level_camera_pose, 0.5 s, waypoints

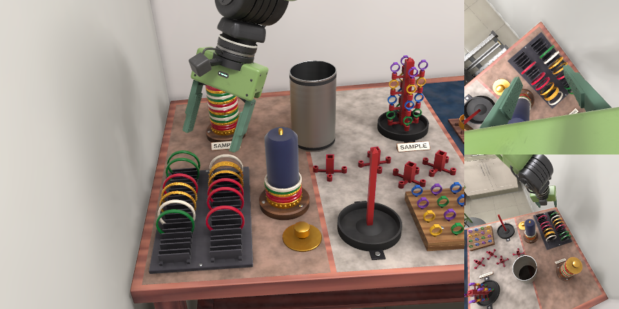R -80 457 723, -36 91 -22, -86 -24 45, 79. Base. Camera 1515, -6 57 82, 100 10 0
R480614431464591478414476545079 B500500500

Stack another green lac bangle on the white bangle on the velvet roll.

R462628423487599506403486518079
